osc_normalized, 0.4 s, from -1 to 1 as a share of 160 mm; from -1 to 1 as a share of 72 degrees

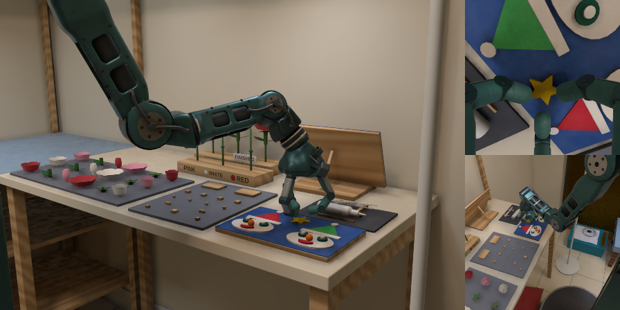R 521 -150 29, 0 -1 -100, -68 73 0, 30, tips 0 -22 136, 22 12 137, -20 11 136. Base. Camera -219 -875 387, 59 78 -21, 79 -61 -2

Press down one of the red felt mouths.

[-0.008, -0.005, 0.015, 0.000, 0.000, 0.000, 0.78, 0.000, -0.013, 0.007, -0.013, -0.009, 0.005, 0.013, -0.008, 0.005, 0.000, 0.000, 0.000]
